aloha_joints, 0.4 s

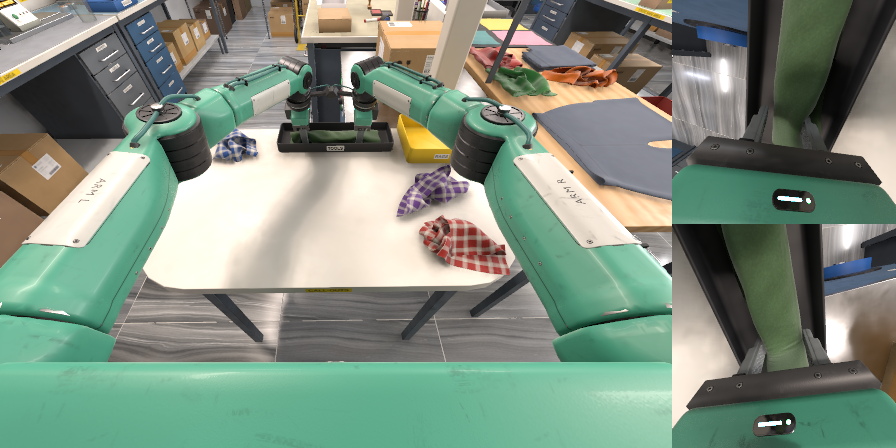R joints 89 2 -96 32 88 -71 -59, 864 -75 27, 27 4 -96, 96 -1 27, 54. L joints 89 5 -98 33 90 -70 -60, 868 101 26, 28 -2 -96, -96 -1 -28, 46. Torso joints 526. Base. Head 0 52. Camera 132 0 489, 61 0 -79, 0 -100 0
[1.561, 0.080, -1.711, 0.575, 1.563, -1.223, -1.052, 0.42, 1.552, 0.043, -1.670, 0.561, 1.533, -1.238, -1.029, 0.49, 0.526, 0.000, 0.000, 0.000, -0.001, 0.908]

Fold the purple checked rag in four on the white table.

[1.583, 0.098, -1.705, 0.616, 1.561, -1.243, -1.032, 0.45, 1.590, 0.061, -1.719, 0.606, 1.584, -1.241, -1.005, 0.50, 0.525, 0.000, 0.000, 0.000, -0.001, 0.908]
